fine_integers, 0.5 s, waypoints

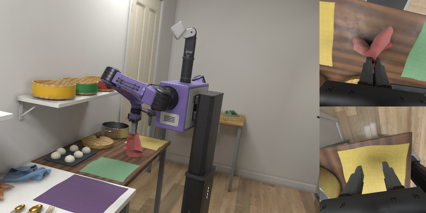R 420 -391 912, 0 0 -100, -99 -17 0, 45. L 360 -19 943, 0 0 -100, -17 99 0, 8. Base. Camera -567 1549 1457, 43 -88 -18, -88 -45 11
41982,-39131,91247,24003,-20205,-18,4476,35969,-1880,94349,-2668,31288,-56,823,0,0,0

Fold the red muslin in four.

41987,-39148,91236,24000,-20203,-12,4476,35888,-1854,95716,-2671,31309,-20,484,-3,0,0
